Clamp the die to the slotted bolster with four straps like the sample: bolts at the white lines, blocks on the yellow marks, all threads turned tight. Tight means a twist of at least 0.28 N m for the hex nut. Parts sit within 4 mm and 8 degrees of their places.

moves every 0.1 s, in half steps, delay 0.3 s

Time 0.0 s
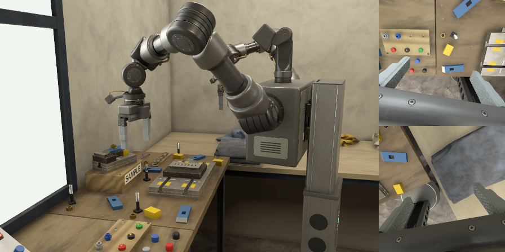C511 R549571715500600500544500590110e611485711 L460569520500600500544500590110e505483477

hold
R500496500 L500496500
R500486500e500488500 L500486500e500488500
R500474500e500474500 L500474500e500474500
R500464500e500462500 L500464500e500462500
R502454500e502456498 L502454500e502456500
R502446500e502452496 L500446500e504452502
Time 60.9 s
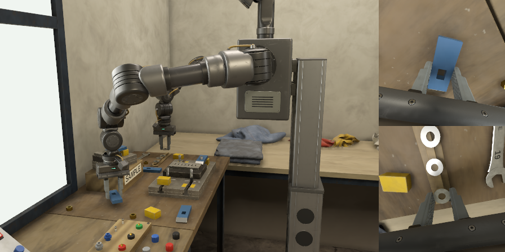C511 R469623697500600500403500524029e517517715 L435626551500600500409500459036e460519508

R555474406 L589452542500532498500e495468520
R557474404 L585452552500532498500e491466540
R555476406e473490471 L580454560500532498500e489468552
R556476410e467490461 L570458570500532498500e494476570
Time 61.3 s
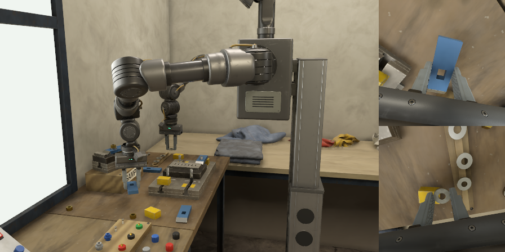C511 R480618679500600500403499524029e516515715 L453617557499600500402499479036e460513508

R555476408e463492453 L562464580500534500500e496478584
R557478406 L556482580500532500500
R555474406 L548490579500528500500
R553474406 L532496559500520498500
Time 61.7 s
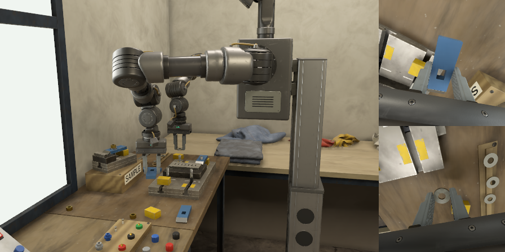C511 R492613659500600500403500524029e509513707 L470608570500600500400500504036e458507522

R555476404 L519498537502512498500
R551482409e453484399 L508498514502506500500
R548488417e457470393
R536494439
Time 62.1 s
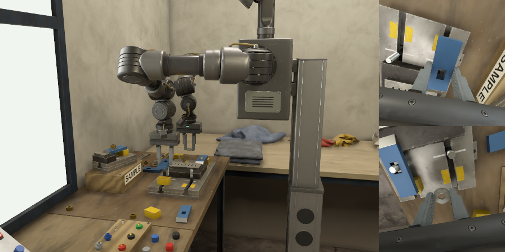C511 R504607638500600500403500524029e499513690 L479607585500600500402500522036e459508536

R525498463
R512500486
R504500498
hold
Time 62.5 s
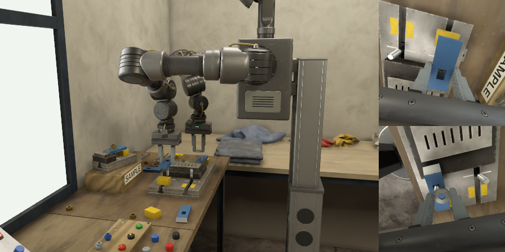C511 R513605622500600500403500524029e492509672 L479607585500600501403500524036e459508537

hold
hold
R500500500
R502508508 L502504502
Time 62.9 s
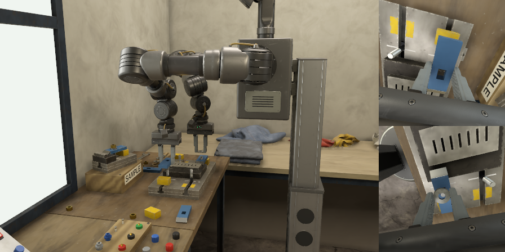C511 R514605622500600500403500524029e492509672 L479607586500600500403500524036e459508537

R505520520 L502512502
R505524520 L502518502
R504522510 L500520502
R502518502 L500522500
